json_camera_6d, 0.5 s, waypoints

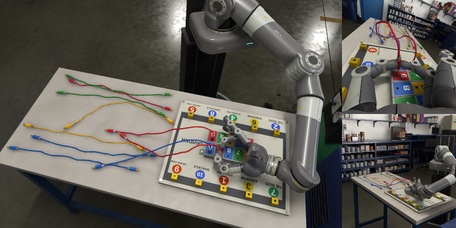R 169 125 926, -86 -25 44, 40 -87 30, 4, tips 0 -15 158, 30 108 170, 0 12 160, -30 95 176. Base. Camera 919, 0 -56 -83
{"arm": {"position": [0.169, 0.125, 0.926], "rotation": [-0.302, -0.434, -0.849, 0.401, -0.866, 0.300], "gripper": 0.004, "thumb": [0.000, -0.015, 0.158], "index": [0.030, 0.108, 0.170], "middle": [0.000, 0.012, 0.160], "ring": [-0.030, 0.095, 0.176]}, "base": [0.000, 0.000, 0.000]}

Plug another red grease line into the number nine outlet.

{"arm": {"position": [0.172, 0.134, 0.934], "rotation": [-0.302, -0.434, -0.849, 0.401, -0.866, 0.300], "gripper": 0.000, "thumb": [0.000, -0.001, 0.149], "index": [0.030, 0.109, 0.170], "middle": [0.000, -0.013, 0.143], "ring": [-0.030, 0.096, 0.176]}, "base": [0.000, 0.000, 0.000]}
